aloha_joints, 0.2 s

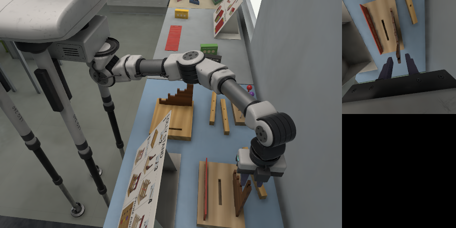R joints 4 105 90 55 78 98 26, 792 -353 240, 1 0 -100, 100 7 1, 34. Torso joints 679. Base. Camera 632 -722 856, -13 69 -71, 98 18 -1
[0.076, 1.835, 1.578, 0.959, 1.353, 1.710, 0.448, 0.31, 0.679, 0.000, 0.000, 0.000]

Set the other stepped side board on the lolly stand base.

[0.061, 1.800, 1.592, 1.004, 1.369, 1.670, 0.432, 0.31, 0.679, 0.000, 0.000, 0.000]
